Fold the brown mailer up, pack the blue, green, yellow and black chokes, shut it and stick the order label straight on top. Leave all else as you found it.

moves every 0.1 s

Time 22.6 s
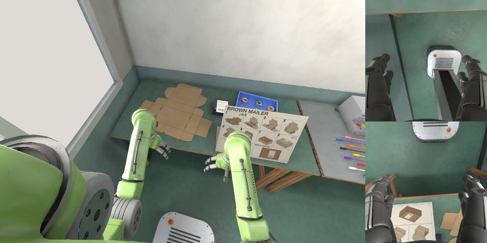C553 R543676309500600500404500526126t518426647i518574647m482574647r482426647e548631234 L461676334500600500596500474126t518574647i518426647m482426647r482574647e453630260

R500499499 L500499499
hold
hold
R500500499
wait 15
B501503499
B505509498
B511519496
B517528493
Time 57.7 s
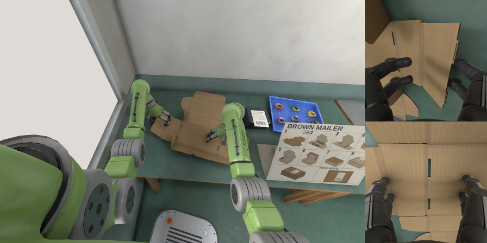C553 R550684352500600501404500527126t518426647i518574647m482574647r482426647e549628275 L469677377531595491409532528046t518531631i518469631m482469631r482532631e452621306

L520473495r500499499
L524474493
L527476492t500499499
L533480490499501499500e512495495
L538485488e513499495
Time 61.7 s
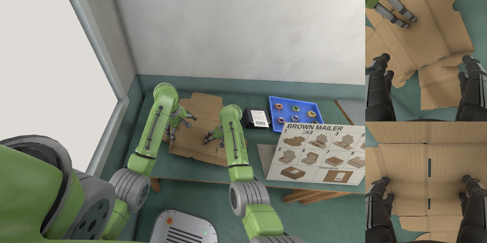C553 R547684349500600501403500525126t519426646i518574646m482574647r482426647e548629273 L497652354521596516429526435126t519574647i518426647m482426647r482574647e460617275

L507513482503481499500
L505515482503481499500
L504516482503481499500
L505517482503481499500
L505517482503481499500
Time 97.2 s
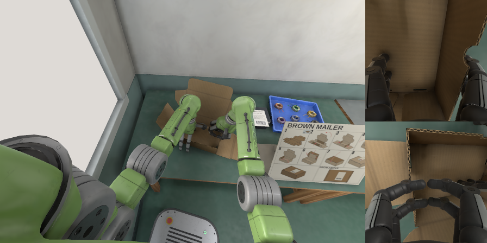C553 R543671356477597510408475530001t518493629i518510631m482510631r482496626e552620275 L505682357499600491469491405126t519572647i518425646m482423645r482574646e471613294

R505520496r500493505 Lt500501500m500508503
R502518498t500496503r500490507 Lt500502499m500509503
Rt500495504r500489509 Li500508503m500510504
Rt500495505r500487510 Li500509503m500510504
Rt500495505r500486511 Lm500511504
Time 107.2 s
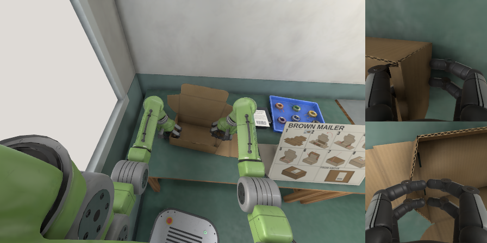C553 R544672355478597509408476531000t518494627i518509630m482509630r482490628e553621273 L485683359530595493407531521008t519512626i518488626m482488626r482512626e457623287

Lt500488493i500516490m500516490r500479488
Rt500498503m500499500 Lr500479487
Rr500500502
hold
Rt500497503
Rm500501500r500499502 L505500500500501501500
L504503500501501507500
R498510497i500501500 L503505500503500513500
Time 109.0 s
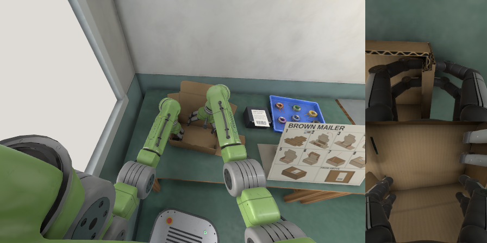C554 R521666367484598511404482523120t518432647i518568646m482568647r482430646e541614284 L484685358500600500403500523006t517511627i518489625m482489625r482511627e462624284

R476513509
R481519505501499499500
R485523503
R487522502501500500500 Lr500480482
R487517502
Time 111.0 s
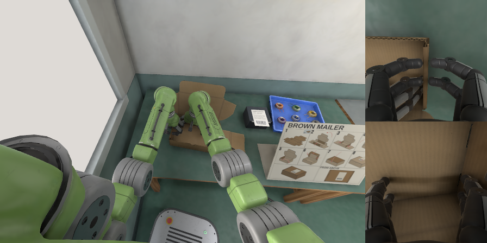C553 R508680372488599511404486522126t518425646i518572648m482572648r482426647e534613291 L484668358506600500403506522010t519513628i518486627m482486627r482512628e461617285

Rm500510495 L518492486498500497500m500496504r500498503
Ri500513494 L512499490t499496497i500508497m500508497r500493496
Ri500513494m500510495 L504500496t500501500i500500501m500500501r500499500
Ri500513494 Lt500501501i500504501m500504501
Ri500513494 L500500500i500503502m500503502
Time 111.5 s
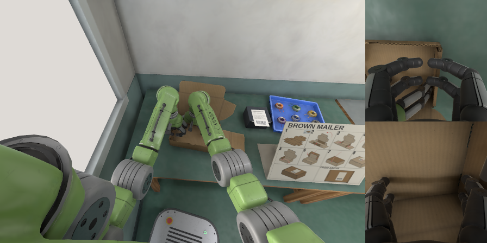C553 R508680372488599511403486522126t518425646i518572647m482574646r482426647e534613291 L488666354508600498403509522008t518510630i518486630m482486630r482509630e461616283

Ri500513494 Lt500495497i500509495m500509495r500491495
Ri500514494 Lt500501500i500501500m500501500r500500501
Lt500501501i500500501m500500501r500502501
Rt500496499 Lt500502502
Ri500514493m500509497
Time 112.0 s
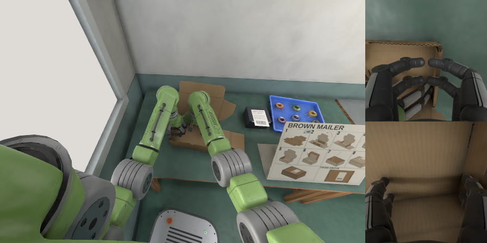C553 R508680372488599511403486522126t518425646i518573647m482574646r482426647e534613291 L488666355509600498403509522004t518510631i518490631m482490630r482509630e461616283

Rt500497499
hold
hold
Rt501497499m500508496 L500502499
L499506499
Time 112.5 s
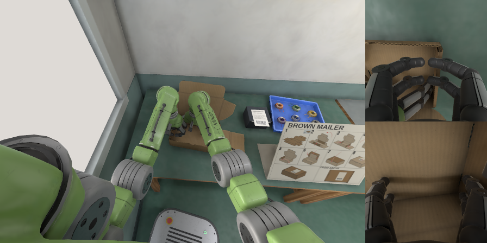C553 R508680372489599511403486522126t518425646i518574647m482575647r482426647e534613290 L488666354509600498403509522004t518510631i518490631m482490631r482510630e461616283

Rt501498499 L499510500
Ri500514493 L499512500500499500500
L500513499
L500517499
Rm500507497 L501518498t500502503r500502503
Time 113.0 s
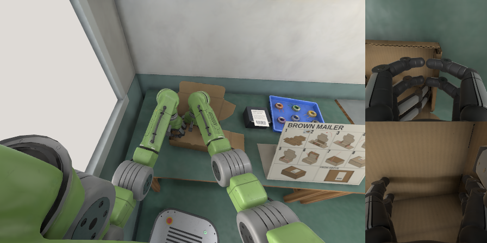C553 R508680373489599512403487522126t518425646i518574647m482575646r482426647e534613291 L488669356508600499402508521001t518507627i518490631m482490631r482507627e461618284

Lt500504505r500504505
Lt500505506r500505506
Rt501498500 Lt500506507r500506507
Rt501499500 Lt500507508r500507508
Lt500507508r500507508
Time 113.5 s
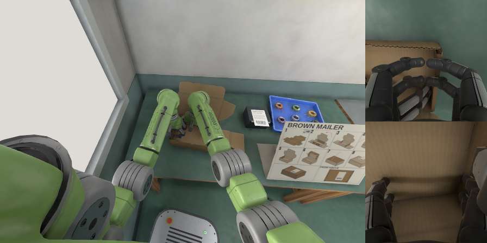C553 R508680373489599512403487522126t518426647i518574647m482575647r482426647e534613292 L488669356507600500402507521002t518508628i518490631m482490631r482507628e461618284

Rt502499499 Lt500508508r500508508
Ri500514493
R497509499 L498516499t500508507r500508507
R489508501m500506497 L490516501
R481508502t502499500 L482516502t500508507r500508506
R476509504 L477516503r500509506
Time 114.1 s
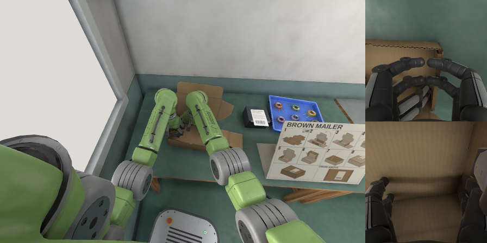C553 R505680374489599512403486522126t519425646i518574647m482574647r482426647e531612293 L484669357507600500402507521002t518508629i518490631m482490631r482508630e459618284

R477509503t502500501 L478516503t500509507
R487509501e498502499 L488516501r500510506e496510499
R499506498t500505501i500503498m500500499r500503500e506507493 L498516498t500510508r500510507
R509494495500499504500t499511501i500493500m500492500r500509500e511510489 L502516497r500511507
R516478494t500512500i500487500m500487500r500511499
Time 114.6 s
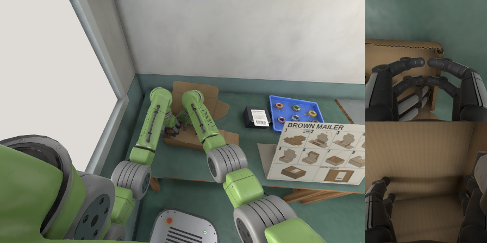C553 R502679373488599511403486521126t519430647i518574646m482572646r482430647e531611293 L481669357507600500402507521003t518509630i518490631m482490631r482509630e459619284

R519459494499499501500t500510500i500486501m500487501r500511500
R521452492497499499500t500507499i500488500m500488500r500511499 Lt500509507r500511506
R527458489496499498500t500506500i500488500m500488500r500512500
R535471485496500499500t500505500i500488500m500489500r500512500
R543491481496500500500t500505500i500488500m500489500r500512499
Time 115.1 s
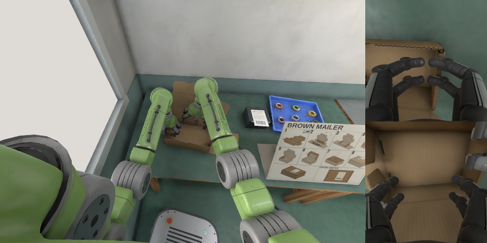C553 R513661368488599508403487520096t519442647i518554646m482554647r482446647e537609288 L481669357507600500402507521005t518511631i518490631m482490631r482510631e459619284

R548508479496500501500t500507500i500488495m500488495r500512494
R550516478t500508500i500488491m500488492r500512490
R545520479497499501500t500509500i500487485m500488486r500513486 Lt499507506r500509505
R529530486498499502500t500509496i500495492m500493490r500504493
R511538494499500503500t500509492i500496493m500497493r500504493
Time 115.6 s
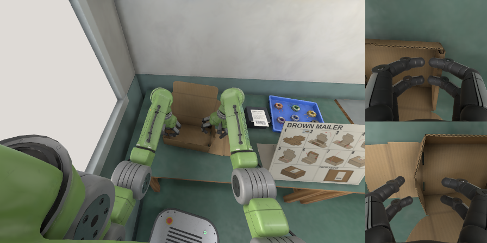C553 R537668357485599504403485520062t519455646i518533634m482533634r482467634e547616279 L481669358507600500402506521005t518511631i518490631m482490631r482511631e459619284

R490531502500500504500t500509489i500498497m500498496r500502497 L498517498
R475517507501500505500t500510488 Lt500506506
R466507509501500506500t500516494i500486495m500485494r500513495 Lr500508505
R466503508501500506500t500520496i500474488m500474488r500526488 Lt500506506
R479500506t500520493i500471484m500471484r500529484 Lr500508504
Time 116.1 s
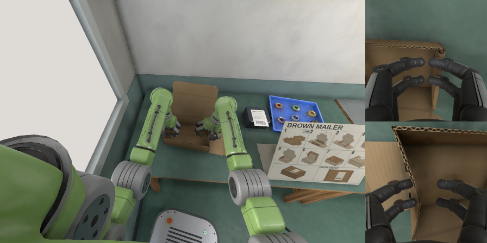C553 R526676359476597505405475520028t519476633i518520627m482520626r482479627e545619279 L481669357507600500402506521005t518511631i518490631m482490631r482510631e459619284

R496499502t500509495i500484493m500484493r500516493 Lt500506506r500508504
R517495498500500498500t500499495i500504505m500505505r500496505 Lt500506506
R531489494499500495500t500501498i500498506m500498507r500502506e509500495 Lt500506506
R533476493498500492500t500492501i500510507m500510508r500491507e507496499 Lt500506506r500508505
R525468496498500491500t500492504i500514506m500514506r500486506e503488502 Le498507497
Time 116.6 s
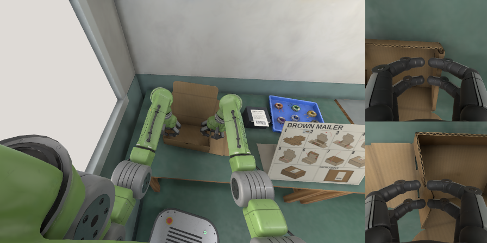C553 R534671357481598504404481520010t519483628i518509626m482509626r482491626e547619278 L481669358506600500402506521004t518510631i518490631m482490631r482510631e459619284

R514478499498500494500t500487503i500520504m500520504r500480504
Rt500490503i500517502m500516502r500483502
Rt500493502i500510501m500510501r500490501
L499501501500500500500
hold
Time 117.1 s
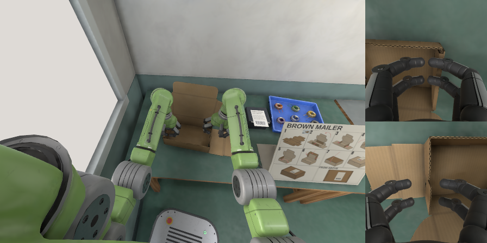C553 R538666356486599503403486520045t519469632i518530630m482530631r482470630e548616278 L481669357506600499402506521006t518512633i518490631m482490631r482512633e459619284

Rt500500499i500501500 L499503501
Lt500501501r500500499
Lt500501500r500498499
Lt500499499r500497498
R500499498 L500512495499500498500t500499499r500496498
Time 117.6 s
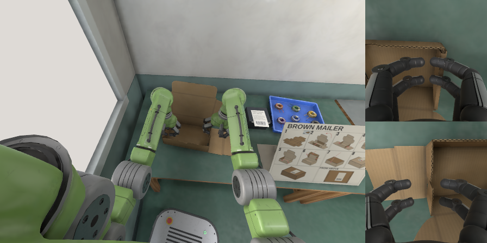C553 R538666355486599503403486520046t519469631i518531630m482531631r482469631e548616277 L481669357506600500402506521007t518513634i518490631m482490631r482514633e459619283

R500498497501501500500 L499520493498500496500t500499499r500497498
L499522492t500500501r500498499
Lt500501502
R500501501 L501520493t500503504
Lt500504505
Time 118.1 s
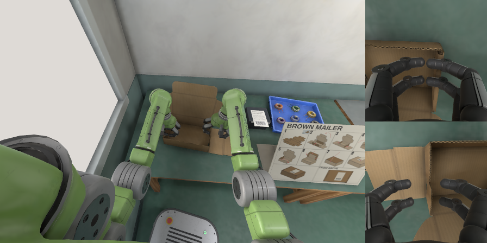C553 R538666355486599504403486521046t519469631i518531630m482531631r482469631e548617278 L480671358508600500403507521001t518507627i518490631m482490631r482508628e459620284

Lt500505506r500503504
Lt500506507r500503505
R504500500 L501515494t500506508r500504506
R513501499499500499500 L500507494t500507508
R521502497499500498500 L499498494t501507508r500504506
